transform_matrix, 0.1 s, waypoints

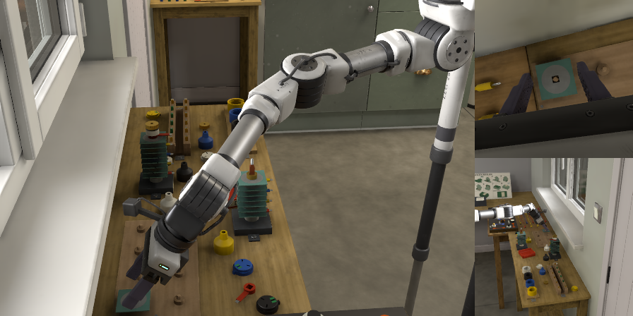R 913 412 46, 59 -1 -81, -1 -100 1, 65. Base. Camera 795 1219 737, -7 -87 -48, -100 8 0
matrix: 0.811 -0.010 0.585 0.913 -0.004 -1.000 -0.012 0.412 0.585 0.007 -0.811 0.046; gripper: 0.065
base: 0.000 0.000 0.000

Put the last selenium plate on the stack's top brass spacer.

matrix: 0.812 -0.003 0.584 0.913 0.003 -1.000 -0.009 0.413 0.584 0.009 -0.812 0.027
